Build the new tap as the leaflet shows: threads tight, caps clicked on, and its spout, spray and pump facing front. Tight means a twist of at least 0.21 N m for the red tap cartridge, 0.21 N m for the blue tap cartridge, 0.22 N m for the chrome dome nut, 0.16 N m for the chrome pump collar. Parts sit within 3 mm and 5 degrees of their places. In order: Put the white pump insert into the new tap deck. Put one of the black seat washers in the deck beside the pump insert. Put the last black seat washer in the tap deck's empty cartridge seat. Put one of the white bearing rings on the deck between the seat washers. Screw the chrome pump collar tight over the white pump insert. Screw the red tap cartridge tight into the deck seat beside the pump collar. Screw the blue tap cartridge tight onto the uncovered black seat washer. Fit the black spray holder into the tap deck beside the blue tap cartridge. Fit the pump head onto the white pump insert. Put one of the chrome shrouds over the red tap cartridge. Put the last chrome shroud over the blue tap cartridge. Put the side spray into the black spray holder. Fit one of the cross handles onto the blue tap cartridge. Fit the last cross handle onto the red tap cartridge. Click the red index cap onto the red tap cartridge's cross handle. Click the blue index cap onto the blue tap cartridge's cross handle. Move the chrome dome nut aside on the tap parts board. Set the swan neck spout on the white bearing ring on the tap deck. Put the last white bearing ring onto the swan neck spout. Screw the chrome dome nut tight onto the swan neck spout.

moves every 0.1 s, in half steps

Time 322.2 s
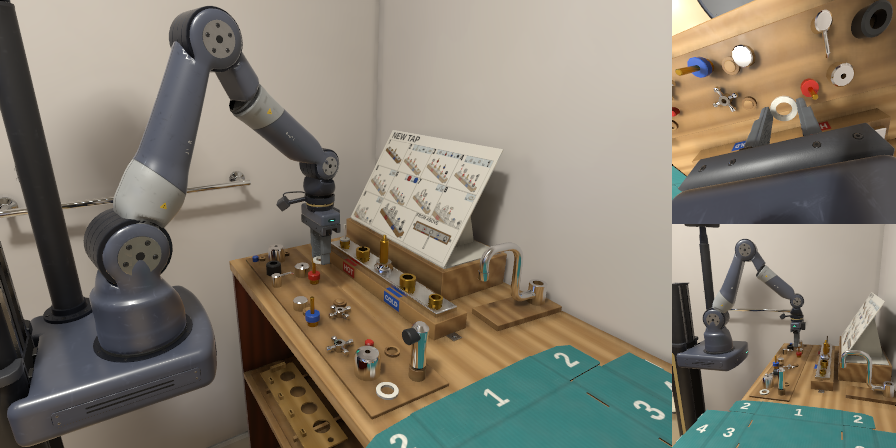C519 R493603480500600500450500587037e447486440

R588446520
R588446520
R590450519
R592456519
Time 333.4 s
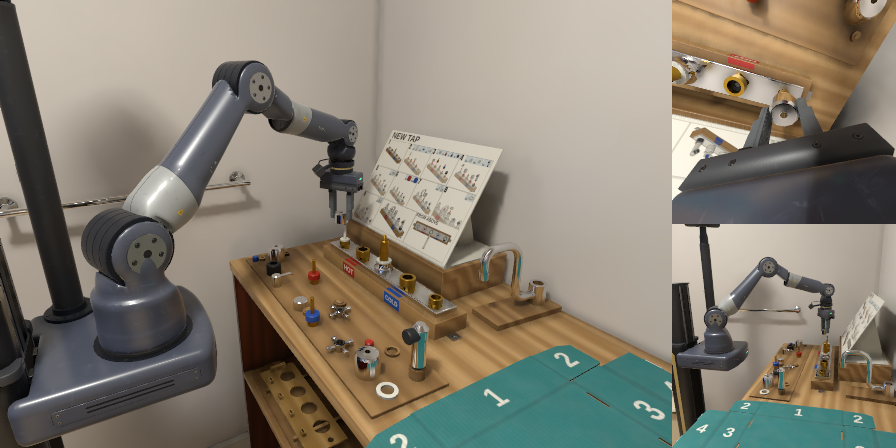C519 R503594527500600500411500546038e456506465

R511528509
R502522500
R500508498
R500500498
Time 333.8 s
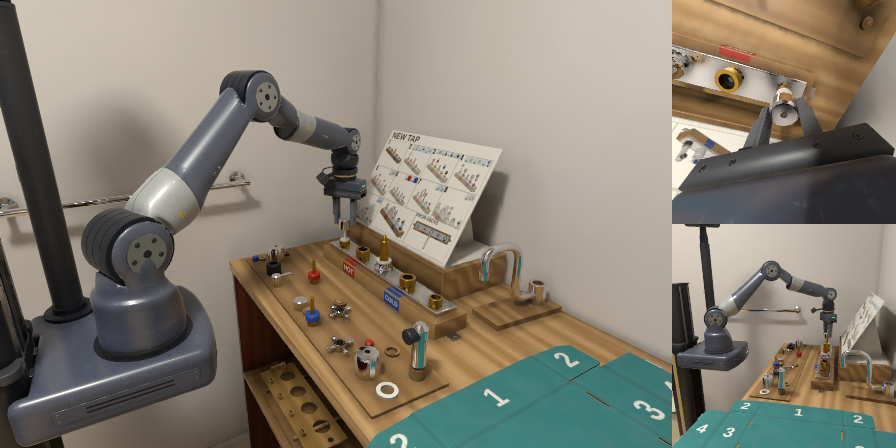C519 R506600530500600500412500547038e457509467

hold
hold
R498498496
R498500496
R498504496
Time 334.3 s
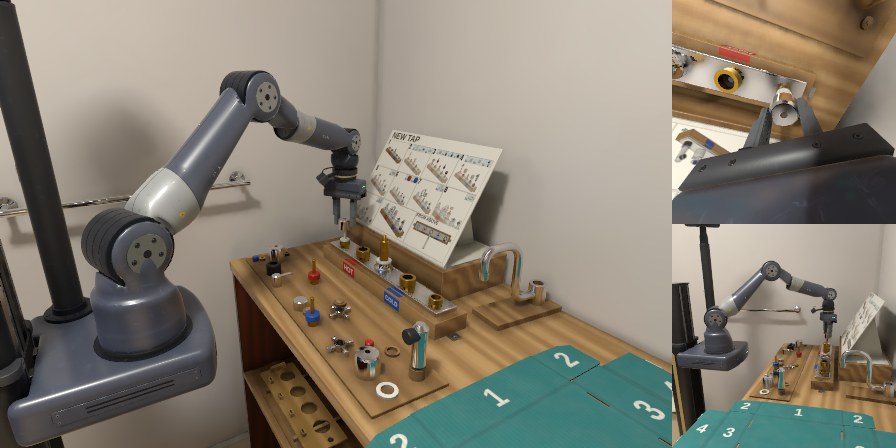C519 R506600530501600500412500547038e457509467

R498508496
R498508498
R498508498
R500508496
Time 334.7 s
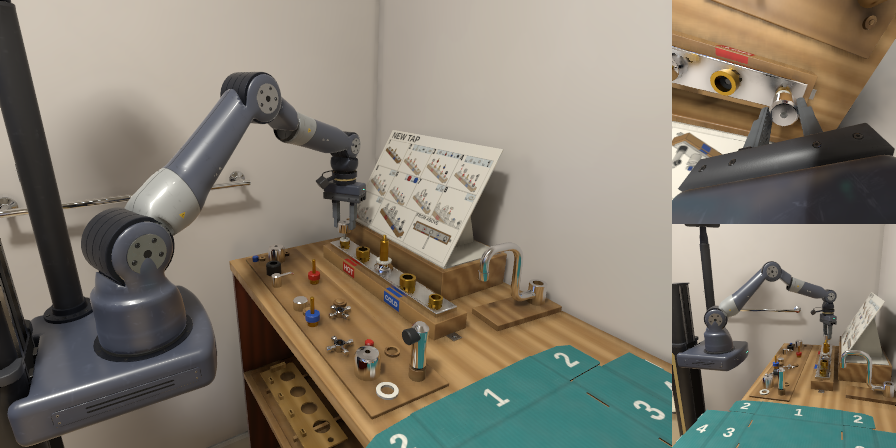C519 R505603530500600500412500547038e458510468

R500508496
R500508498
R500508498
R500508498
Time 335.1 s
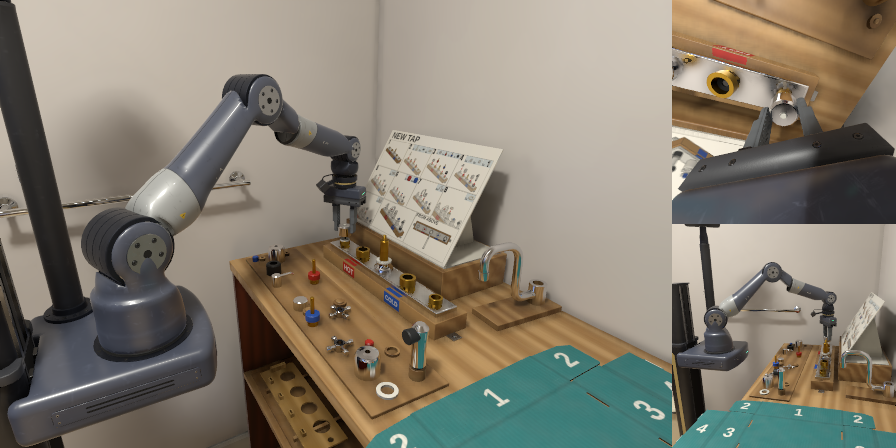C519 R506605530500600500412500547038e458511468

R500508498
R498508498
R498508496
R498508496
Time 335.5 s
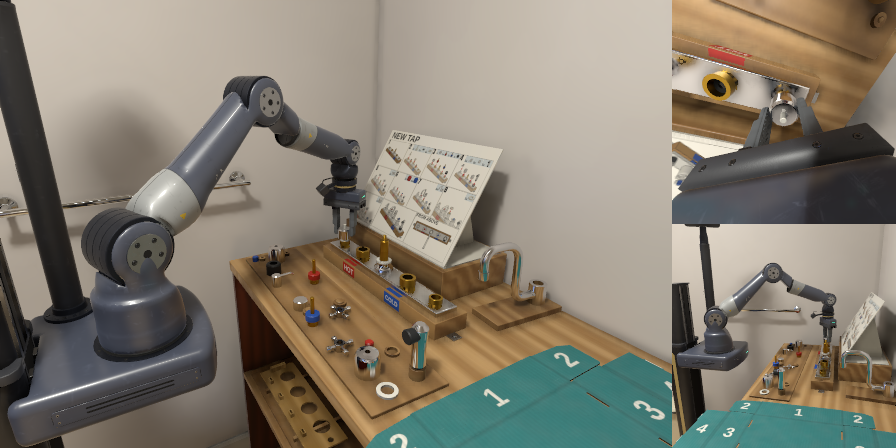C519 R505608530501600500412500547038e458511469

R500508498
R500508498
R500508498
R500508496
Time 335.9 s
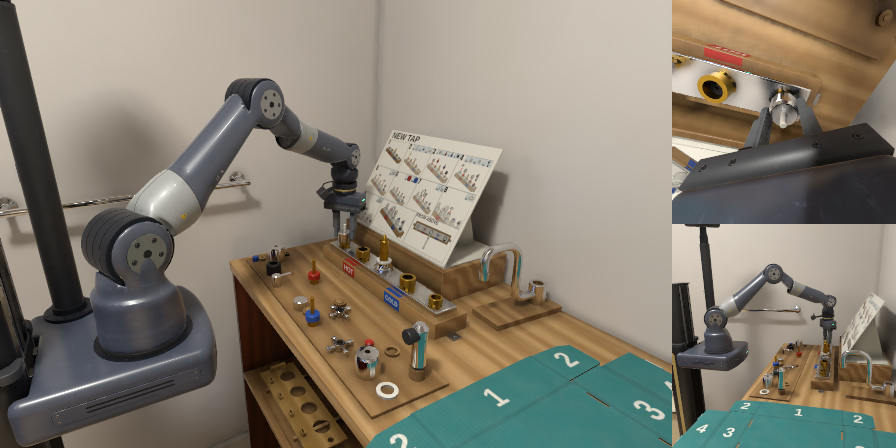C519 R506610530500600500412500547038e459513469

R500508496
R498506496
hold
R498500498
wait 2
R498500498500544500500
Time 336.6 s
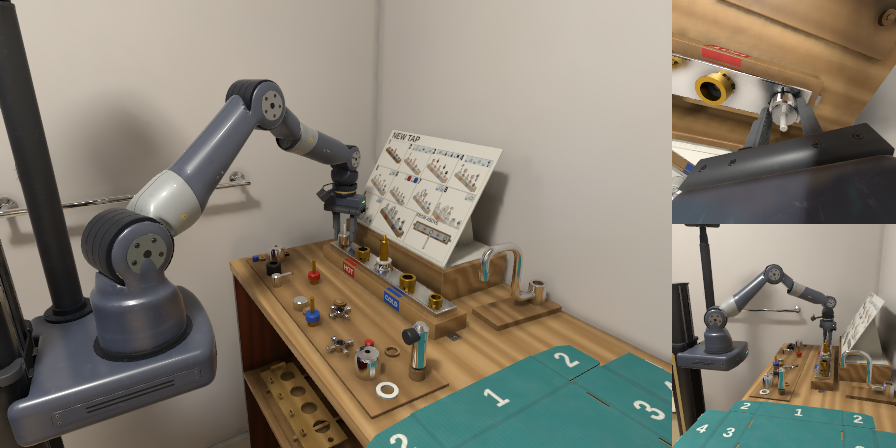C519 R506611530500600500412500547038e459513470

R500500498500588500500
R500500498500600500500
R500500498500604500500
R498500498502604500500
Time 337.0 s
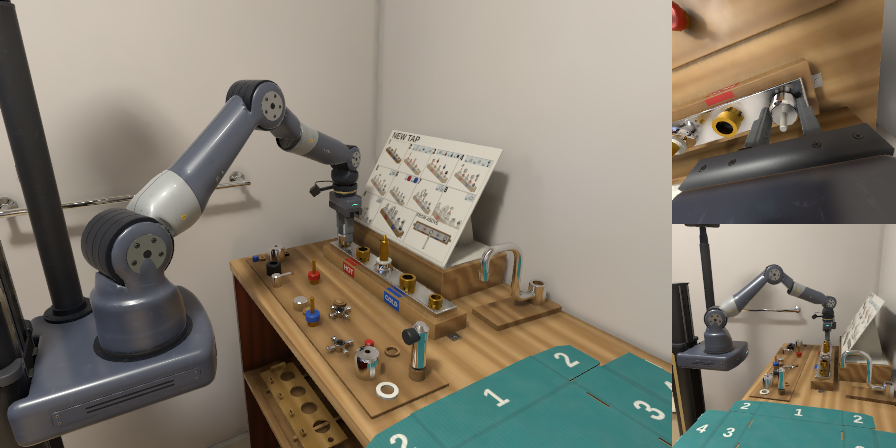C519 R506611530500600500464500593038e459513470

R498500498502604500500
R498500498500602500500
R498500498500602500500
R498500498502602500500
